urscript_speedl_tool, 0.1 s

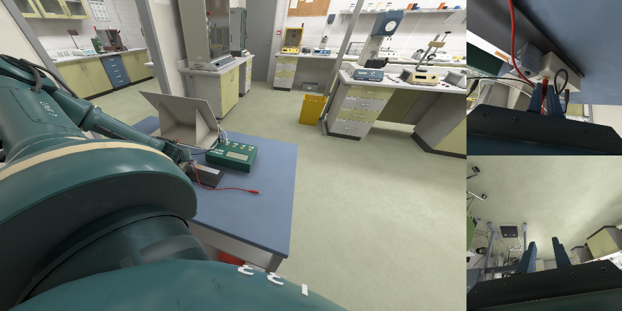R 601 248 -82, 62 78 2, -4 0 100, 32. L -235 453 515, -17 71 68, -97 0 -24, 10. Base. Head 46 40. Camera 537, 0 64 77, 100 0 0

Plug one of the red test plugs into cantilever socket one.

speedl(in_tool([0.000, 0.000, 0.000, 0.00, 0.00, 0.00]), a=5) # right
rq_move(182) # right
speedl(in_tool([0.031, -0.001, 0.021, 0.00, 0.00, 0.00]), a=5) # left
rq_move(255) # left
set_base([0.000, 0.000, 0.00])
set_head([0.00, 0.00])
